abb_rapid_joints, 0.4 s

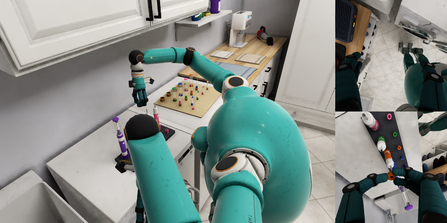R joints 103 69 -67 94 -68 90 93, 490 -182 241, 1 22 -97, -75 65 14, 8, tips 0 -14 130, 12 10 130, -12 12 131. L joints 70 112 -20 136 -49 100 -34, 246 313 277, 0 1 -100, 0 -100 -1, 126, tips 0 75 145, 12 -74 147, -12 -74 147. Torso joints 465. Base. Camera 94 605 772, 25 -79 -55, -96 -26 -7
T_ROB_R: MoveAbsJ [103.0,68.7,-67.1,94.5,-68.2,90.5,92.9], vmax, fine, tool0;
T_ROB_R: g_MoveTo 7.8;
T_ROB_R: Set_thumb [0.0,-14.3,129.6];
T_ROB_R: Set_index [11.5,9.6,130.1];
T_ROB_R: Set_middle [-11.5,11.7,130.7];
T_ROB_L: MoveAbsJ [69.8,111.9,-19.9,135.8,-49.4,100.0,-34.1], vmax, fine, tool0;
T_ROB_L: g_MoveTo 126.1;
T_ROB_L: Set_thumb [0.0,75.1,145.4];
T_ROB_L: Set_index [11.5,-74.1,146.5];
T_ROB_L: Set_middle [-11.5,-74.1,146.5];
Set_torso [465.1];
Set_base [0.0,0.0,0.0];

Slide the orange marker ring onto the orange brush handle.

T_ROB_R: MoveAbsJ [100.9,65.5,-68.3,94.2,-70.6,87.2,94.1], vmax, fine, tool0;
T_ROB_R: g_MoveTo 0.0;
T_ROB_R: Set_thumb [0.0,-12.1,129.0];
T_ROB_R: Set_index [11.5,8.5,129.4];
T_ROB_R: Set_middle [-11.5,7.7,128.1];
T_ROB_L: MoveAbsJ [69.7,112.1,-19.9,135.8,-49.4,99.9,-34.3], vmax, fine, tool0;
Set_base [-0.1,-0.1,0.0];
